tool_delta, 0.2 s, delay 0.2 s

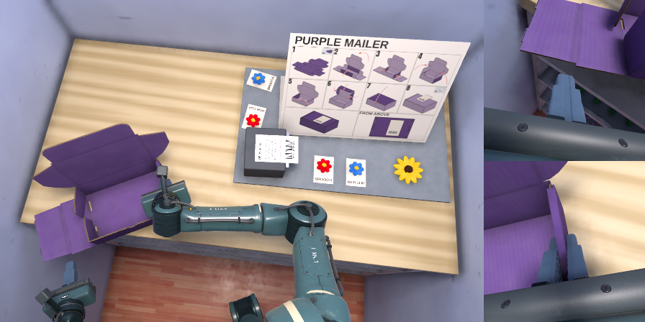R -209 977 251, -22 79 57, 94 0 35, 9. L -455 1027 41, -32 54 78, 93 4 35, 0. Base. Camera 1026, 0 95 31, 100 1 0

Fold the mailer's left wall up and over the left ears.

R500500500500500500491 L515492537500502497515
